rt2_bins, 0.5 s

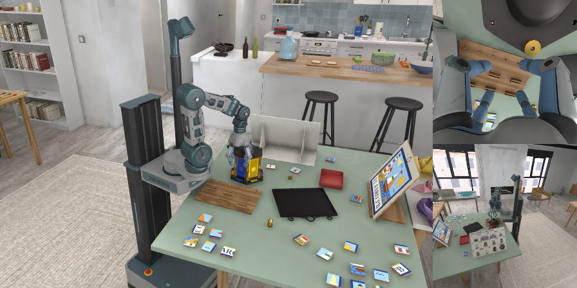R 312 179 980, 0 0 -100, 96 -28 0, 75, tips 0 -46 157, 49 0 158, 0 47 158, -47 0 158. Base. Camera 1039 -1070 1801, -51 73 -45, 82 57 0

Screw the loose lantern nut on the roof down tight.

0 131 157 144 139 131 166 201 128 139 128 117 128 128 128 117 128 139 128 128 128 128 128
